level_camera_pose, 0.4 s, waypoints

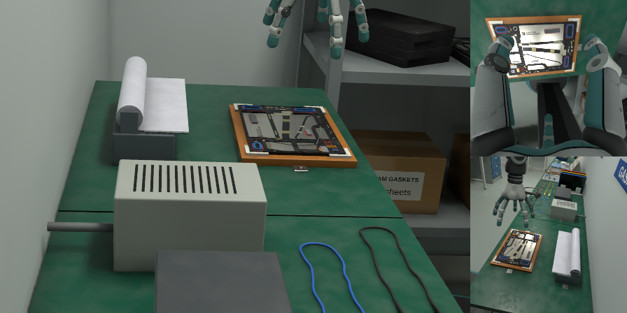R 153 291 1344, -2 99 14, 79 -8 61, 158, tips 0 -90 146, 86 -28 147, 53 73 147, -53 72 147, -86 -28 146. Base. Camera 488, 2 37 93, 100 -6 0
R538573586498599514579492561158t500500500i500500500m500500500r500500500l500500500 B500500500

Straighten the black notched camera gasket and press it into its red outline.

done
